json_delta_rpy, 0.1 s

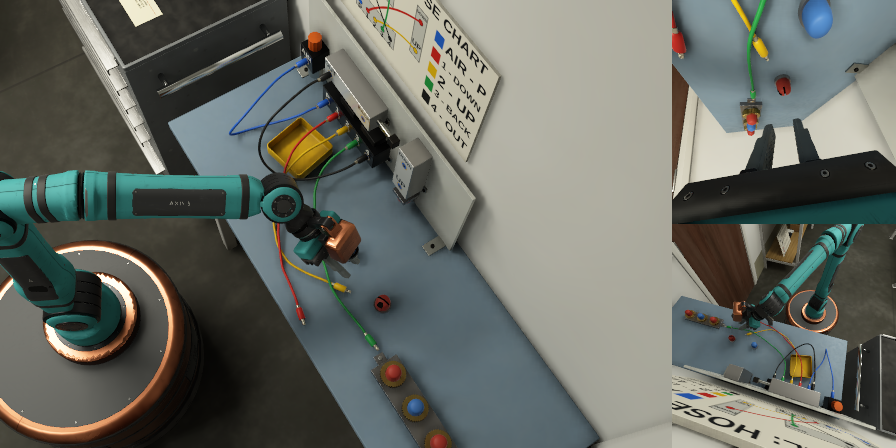R 550 -510 146, 18 -73 -66, 97 23 1, 26. Camera 160 -844 1600, 28 27 -92, 72 -69 2

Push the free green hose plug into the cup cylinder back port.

{"arm": {"position": {"x": -7.9, "y": -11.2, "z": -13.2}, "rotation": {"roll": -0.2, "pitch": 0.1, "yaw": -3.4}}}
